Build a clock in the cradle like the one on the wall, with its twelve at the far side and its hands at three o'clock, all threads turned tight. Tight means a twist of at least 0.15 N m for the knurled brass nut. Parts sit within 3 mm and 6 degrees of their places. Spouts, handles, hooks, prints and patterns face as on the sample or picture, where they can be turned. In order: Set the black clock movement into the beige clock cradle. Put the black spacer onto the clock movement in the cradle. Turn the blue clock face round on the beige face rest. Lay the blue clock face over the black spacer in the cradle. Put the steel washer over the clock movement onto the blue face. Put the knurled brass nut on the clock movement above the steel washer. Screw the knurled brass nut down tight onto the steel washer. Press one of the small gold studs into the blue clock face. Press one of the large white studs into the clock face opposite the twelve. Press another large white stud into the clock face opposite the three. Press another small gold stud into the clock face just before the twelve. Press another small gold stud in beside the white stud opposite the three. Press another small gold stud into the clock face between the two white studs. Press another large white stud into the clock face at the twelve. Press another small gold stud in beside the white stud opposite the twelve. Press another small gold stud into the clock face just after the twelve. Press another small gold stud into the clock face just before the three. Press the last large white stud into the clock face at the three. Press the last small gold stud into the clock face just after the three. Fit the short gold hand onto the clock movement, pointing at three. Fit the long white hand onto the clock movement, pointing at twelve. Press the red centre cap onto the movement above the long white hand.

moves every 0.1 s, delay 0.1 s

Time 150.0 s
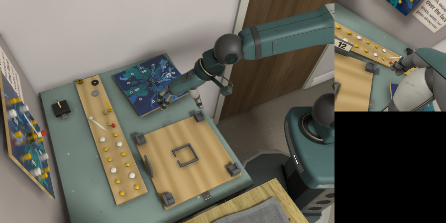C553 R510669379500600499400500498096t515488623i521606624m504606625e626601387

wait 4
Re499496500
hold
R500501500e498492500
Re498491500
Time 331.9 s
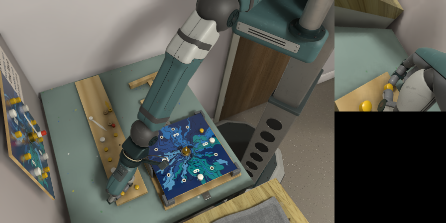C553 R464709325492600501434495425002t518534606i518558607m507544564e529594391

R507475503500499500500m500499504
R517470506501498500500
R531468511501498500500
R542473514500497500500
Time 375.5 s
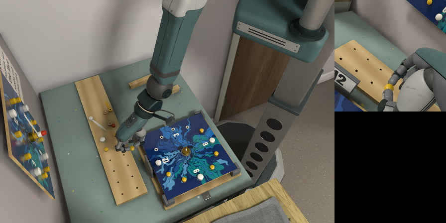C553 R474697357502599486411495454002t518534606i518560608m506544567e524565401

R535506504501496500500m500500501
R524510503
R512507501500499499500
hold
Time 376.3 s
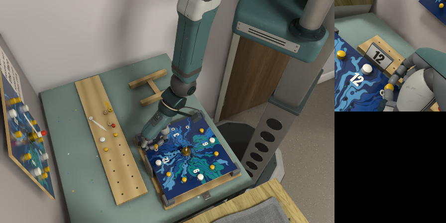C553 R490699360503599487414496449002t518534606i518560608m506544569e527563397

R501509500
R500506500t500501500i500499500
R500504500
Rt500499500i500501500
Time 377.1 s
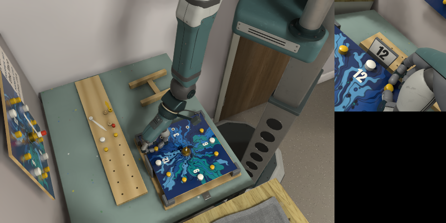C553 R490702359503599487414496449006t518532607i518562608m506544569e526566397

R499493500505494501500
R499496499509490501500t500504500i500495500
R499498499507493500500i501495500
Ri501495500
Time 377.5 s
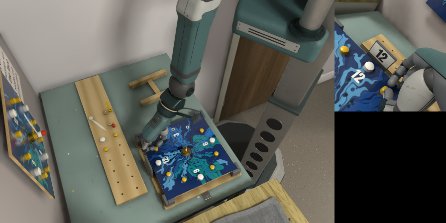C553 R490700360503600494418499442000t518536607i518558608m506544574e527563397

Rt500501500i501495500
Rt500499499i500498499m500500499
Rt500503500i500498500m500499500
R500504500t500504500i500498500
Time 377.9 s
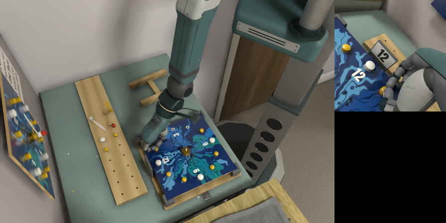C553 R490700360503600496420500440000t518537606i519553608m506544574e527562397

R500509500500499501500
R500511500t500504500
R501513501t500502499i500497499m500501499
R501513501t501505497i501494497m500500497
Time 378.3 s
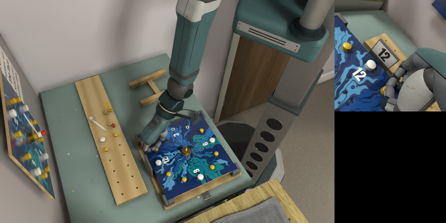C553 R490701359502600496420499440000t517540606i519552607m507543574e527564397

R501512501501500499500t502508496i502492496
R501511501m500500497
Rt501508498i501493498m500500497
R501509501
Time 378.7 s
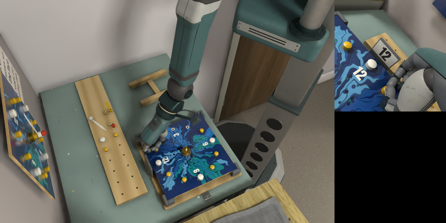C553 R489702359502600496420499440000t517540604i520551605m507543571e527565397

R501502501t501504500i500497500m500500499
R499494501t501498502i499504502m500500503
R490488502500501500500t501489502i498514502m500500505
R477484503500502501500t500488502i498514501
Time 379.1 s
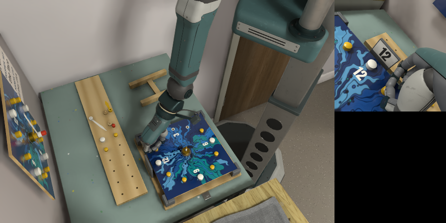C553 R489701359503600497420500440000t517540605i520551606m507543570e527563397

R463487504500503502500
R451493505500504502500t500497500
R446500505500505502500
R446506506500504502500
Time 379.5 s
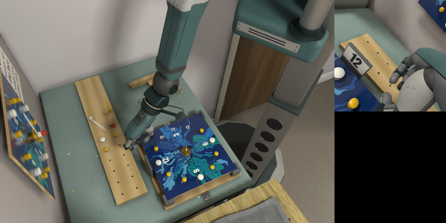C553 R475696360500600497417498444011t517528607i518565608m507543574e524563402

R449513506501504502500
R455519506500503502500
R466522504500502502500
R479520503500501502500
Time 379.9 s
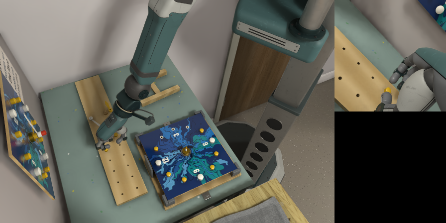C553 R453701362498600498414497449010t518529606i518565608m507543574e518575406

R491512502
hold
hold
hold
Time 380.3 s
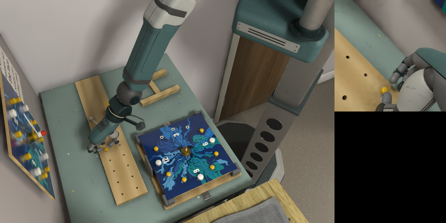C553 R447706363497600498414496450010t518529606i518565608m507543574e516583407

R499505501
R499509501
R500509500t500503499i500498499m500500499
R500507500t500501500i499500500m499500500
